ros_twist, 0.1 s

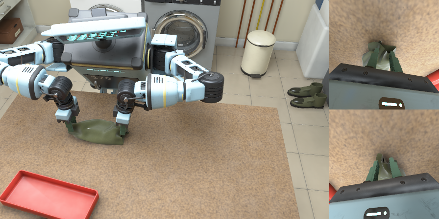R 408 -104 44, 0 0 -100, -100 2 0, 30. L 410 118 57, 0 -15 -99, 100 0 0, 30. Base. Camera 1219 374 995, -71 -8 -70, -11 99 1

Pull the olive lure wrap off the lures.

right_twist: {linear: {x: 0.006, y: -0.001, z: 0.077}, angular: {x: 0.00, y: -0.01, z: 0.61}}
right_gripper: {position: 0.040}
left_twist: {linear: {x: 0.010, y: 0.001, z: 0.074}, angular: {x: -0.01, y: 0.00, z: -0.60}}
left_gripper: {position: 0.040}
cmd_vel: {linear: {x: 0.000, y: 0.000}, angular: {z: 0.00}}
